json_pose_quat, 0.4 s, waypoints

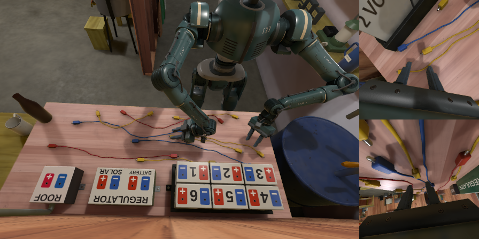R 408 -290 51, -9 -76 -65, 99 -12 0, 33. L 443 113 77, 44 -16 -88, -81 -49 -32, 40. Base. Camera 764 -301 836, -49 4 -87, -2 100 6
{"right": {"position": [0.408, -0.290, 0.051], "rotation": [0.279, 0.679, 0.602, -0.314], "gripper": 0.033}, "left": {"position": [0.443, 0.113, 0.077], "rotation": [0.049, -0.829, 0.505, -0.235], "gripper": 0.040}, "base": [0.000, 0.000, 0.000]}

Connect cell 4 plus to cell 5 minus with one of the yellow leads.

{"right": {"position": [0.408, -0.290, 0.023], "rotation": [0.281, 0.673, 0.610, -0.310]}}
